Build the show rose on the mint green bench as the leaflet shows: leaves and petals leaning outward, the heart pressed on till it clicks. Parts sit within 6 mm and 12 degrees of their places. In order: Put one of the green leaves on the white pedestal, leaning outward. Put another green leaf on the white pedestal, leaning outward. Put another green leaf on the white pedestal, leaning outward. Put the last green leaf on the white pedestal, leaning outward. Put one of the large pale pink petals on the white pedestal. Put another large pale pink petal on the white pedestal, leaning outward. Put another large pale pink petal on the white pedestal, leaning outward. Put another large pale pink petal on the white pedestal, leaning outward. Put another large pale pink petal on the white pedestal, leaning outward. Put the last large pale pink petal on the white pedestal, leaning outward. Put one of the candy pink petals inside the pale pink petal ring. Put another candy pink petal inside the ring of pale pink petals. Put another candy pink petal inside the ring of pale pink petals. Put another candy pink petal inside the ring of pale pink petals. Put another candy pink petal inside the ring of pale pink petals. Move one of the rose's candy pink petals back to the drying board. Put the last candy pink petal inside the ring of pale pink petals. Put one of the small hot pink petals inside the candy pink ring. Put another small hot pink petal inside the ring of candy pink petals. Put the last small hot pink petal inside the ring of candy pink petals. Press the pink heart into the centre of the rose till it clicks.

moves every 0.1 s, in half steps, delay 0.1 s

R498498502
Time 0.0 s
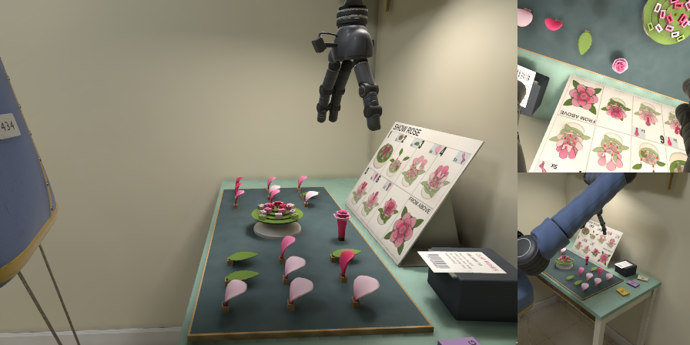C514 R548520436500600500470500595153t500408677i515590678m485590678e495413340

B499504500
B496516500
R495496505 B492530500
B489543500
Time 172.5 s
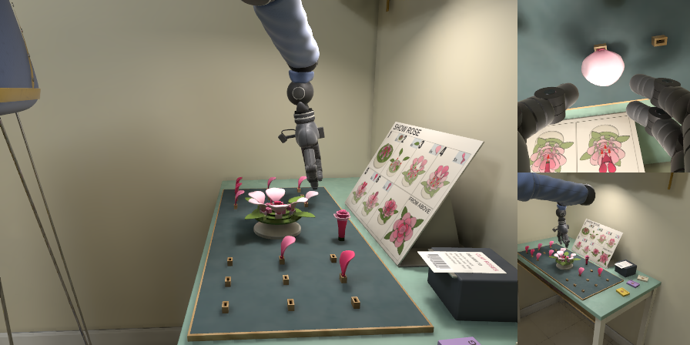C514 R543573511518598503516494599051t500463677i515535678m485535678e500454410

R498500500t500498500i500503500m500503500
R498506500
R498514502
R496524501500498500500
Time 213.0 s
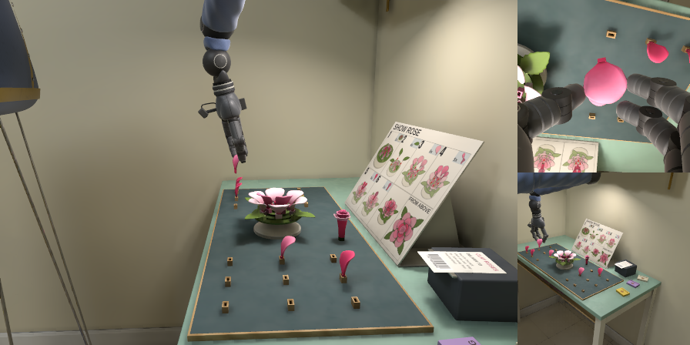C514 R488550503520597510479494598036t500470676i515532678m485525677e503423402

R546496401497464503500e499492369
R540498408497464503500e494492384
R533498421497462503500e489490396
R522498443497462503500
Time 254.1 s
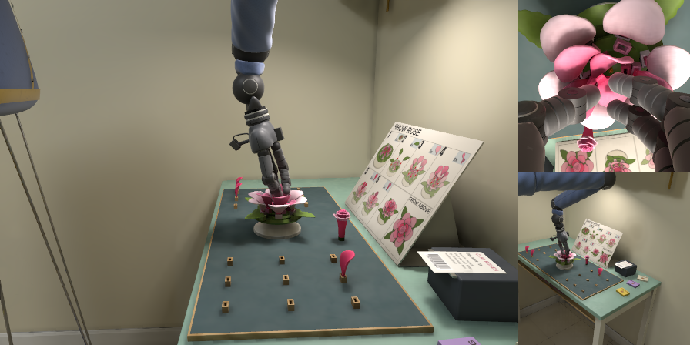C514 R513568463527596495525498597007t500485677i515514678m485514678e503426379

R494502499
R494504499
R494506501
R494504501500502502500
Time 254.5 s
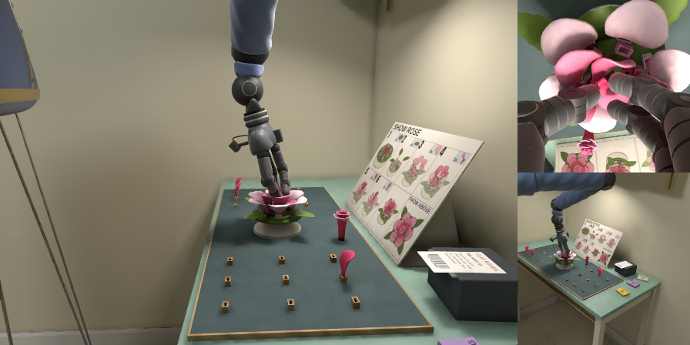C514 R512569463527596495525498597007t500485677i515514678m485514678e503427379

R493502503500504502500
R495500503497506503500
R497500505497506503500
R497498505497506503500
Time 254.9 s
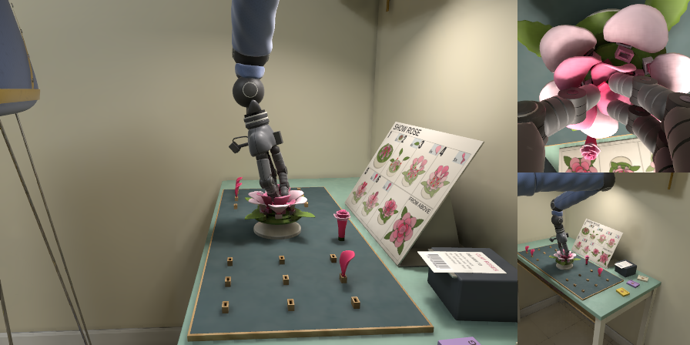C514 R512570463525597493528500596007t500485677i515514678m485514678e503428380

R497498505497504503500
R497498503498504502500
hold
Ri500501501
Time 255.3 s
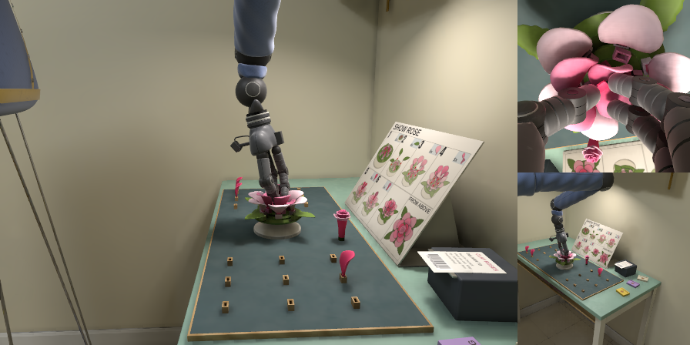C514 R511570464523597491531502595007t500485677i515514678m485514678e504429382

hold
hold
Rt500497500
hold
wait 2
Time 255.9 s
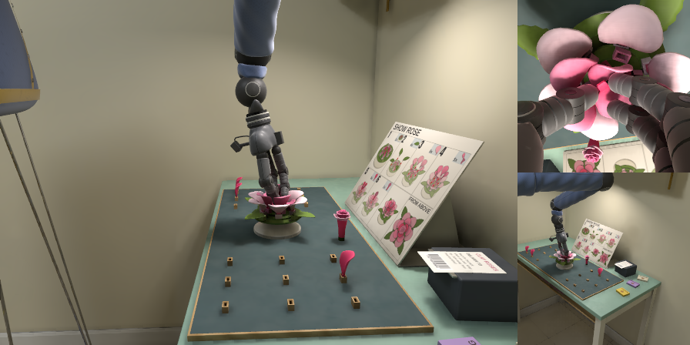C514 R511570464523597491531502595009t500483676i515514678m485514678e504429382

Rt500498500
hold
Rt500497501
hold
hold
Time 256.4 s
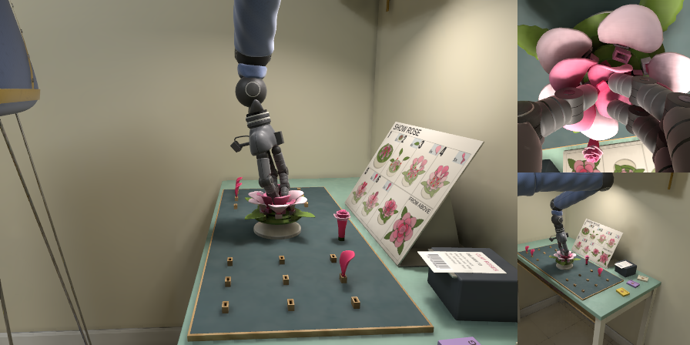C514 R511570464523597491531502595010t500482676i515514678m485514678e504429382

hold
Rt500499501
hold
Rt500500501
hold
Rt500499500
hold
Rt500498499
hold
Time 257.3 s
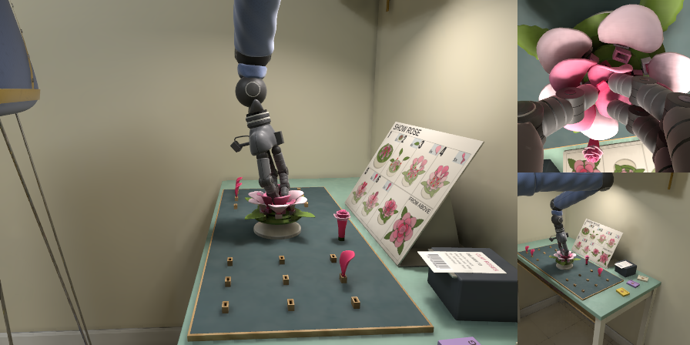C514 R511570464523597491531502595010t500482677i515514678m485514678e504429382

hold
hold
Rt500499501
Rt500502501
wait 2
Rt500501500
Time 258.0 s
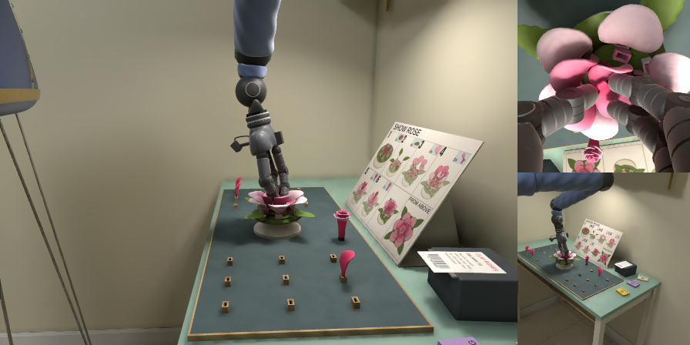C514 R511570464523597491531502595009t500483677i515514678m485514678e504429382

hold
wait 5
R498498502500500502500
R498498502500502502500
R496500501497502503500
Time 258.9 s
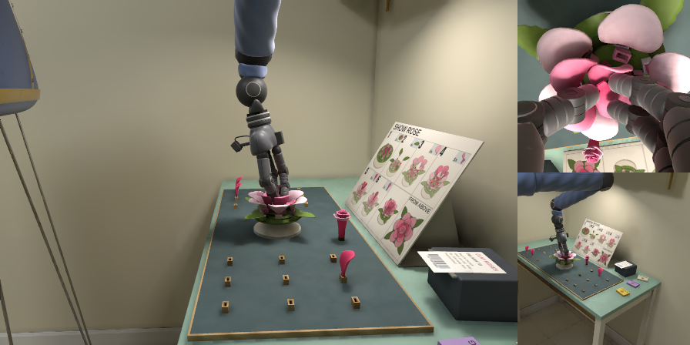C514 R511570464522597491531502595008t500484677i515514678m485514678e504429382

R496500501497502503500
R496500501497504503500
hold
hold
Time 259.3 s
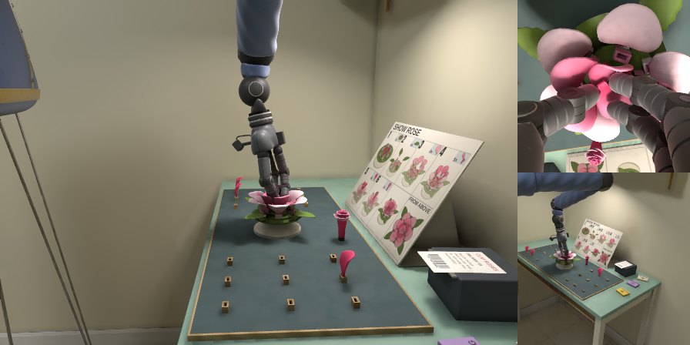C514 R511570464519597489534504594008t500484677i515515678m485514678e504429383

hold
R496498499
R496496499
R498496500
R498496500
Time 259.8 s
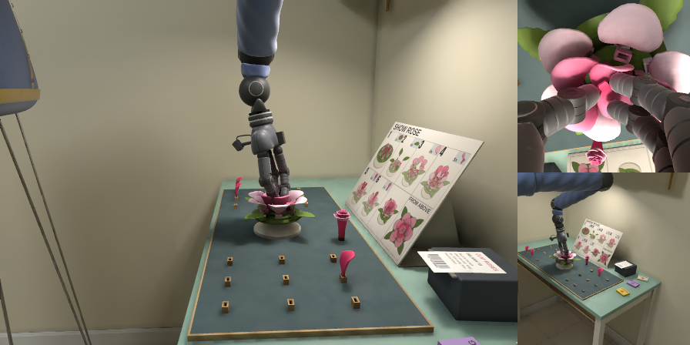C514 R511570463519597489534504594009t500484677i515515679m485514678e504429383

R498496498
hold
R500496500
R500494500t500499500
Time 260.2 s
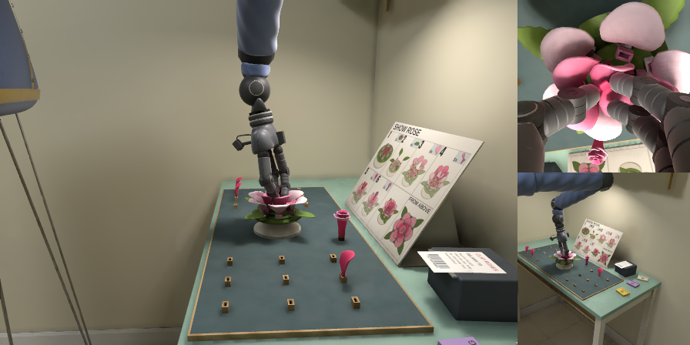C514 R511570463519597489534504594008t500485676i515515679m485514678e504429383

Rt500498500
R498496500
Rt500498501
hold
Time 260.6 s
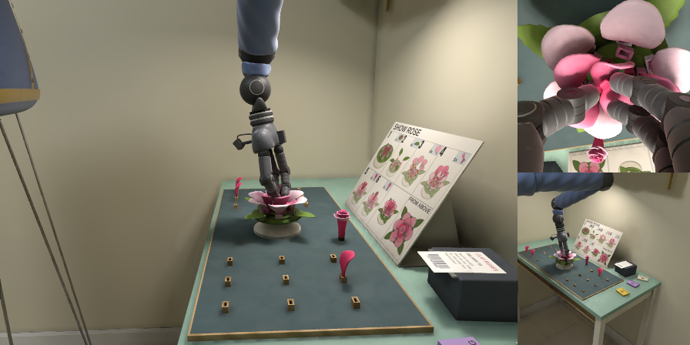C514 R512569463519597489534504594009t500484676i515515679m485514678e504428382

hold
Rt500499501
hold
hold
R500498502t500502501
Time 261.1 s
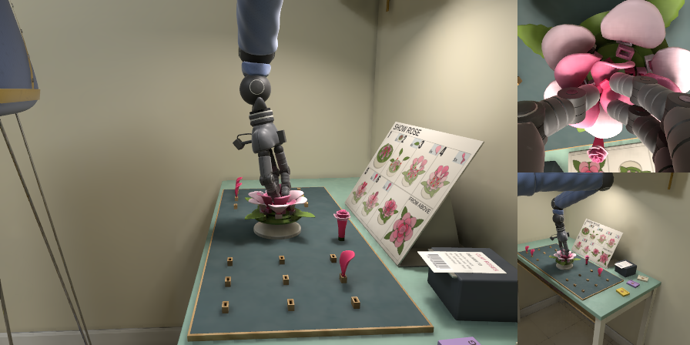C514 R512569463519597489534504594008t500484677i515515679m485514678e504428382

hold
Rt500503500
Rt500502499
Rt500500499
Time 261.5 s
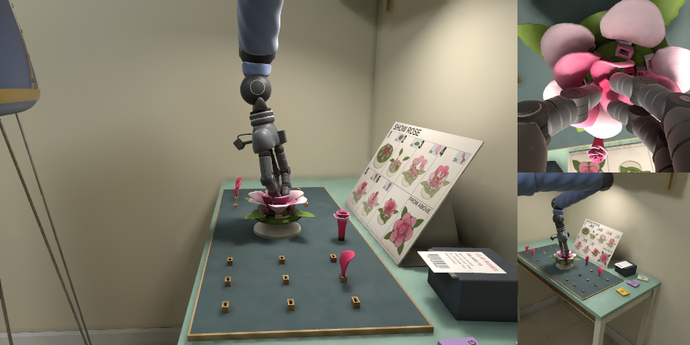C514 R512569463519597488534504594006t500487677i515515679m485514678e504429382

hold
hold
hold
hold
R496498501500498498500
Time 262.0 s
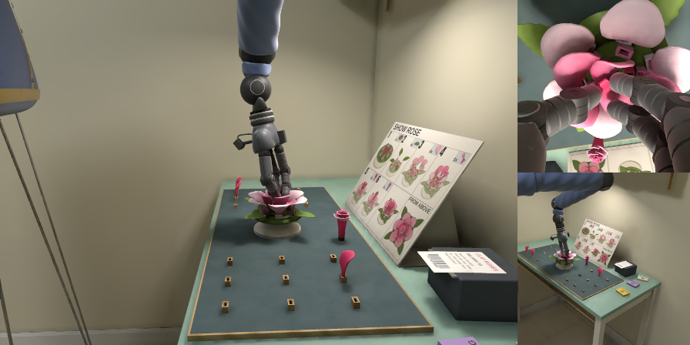C514 R512569463519597489534504594006t500486677i515515679m485514678e504429382

R494498501501496496500e500498500
R493500503501494494500e500500500
R493500503502494492500
R493500503502494492500
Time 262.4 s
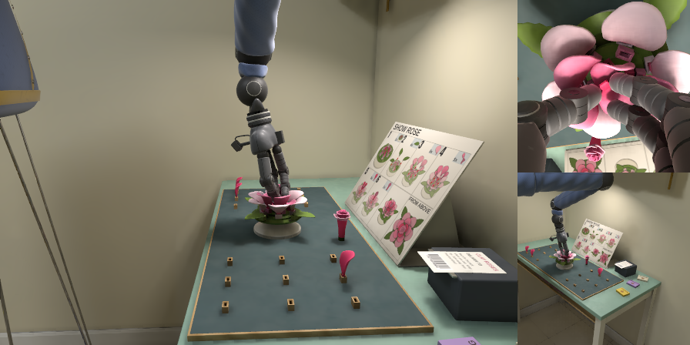C514 R511570463523597490531503595006t500486677i515515679m485514678e504428383

R496500501501496494500
R496498501499496496500
R496498501498496498500
R498498502498494498500
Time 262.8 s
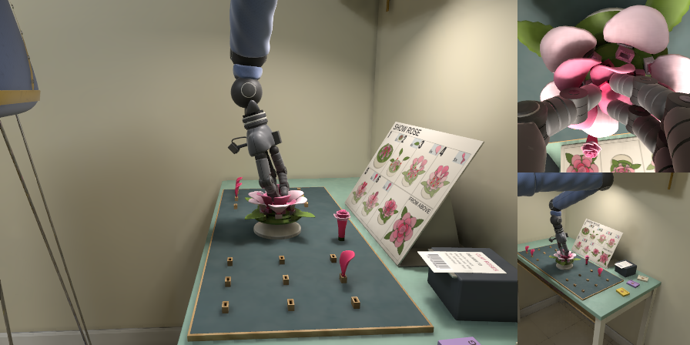C514 R511570463527596491527501596006t500486677i515515679m485514678e504428383

R498496500498492498500
R498496498498492498500
R498496498498492498500
R498496500498494500500
